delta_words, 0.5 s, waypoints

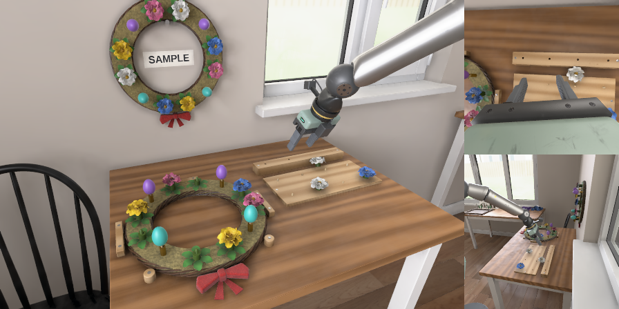R 198 340 747, -26 89 38, 88 5 48, 60. Base. Camera 454, 0 45 89, 100 0 0

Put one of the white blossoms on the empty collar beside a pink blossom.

R right 76 down 31 away 52 tipnear 2 cw 7 tipright 4 B500500500
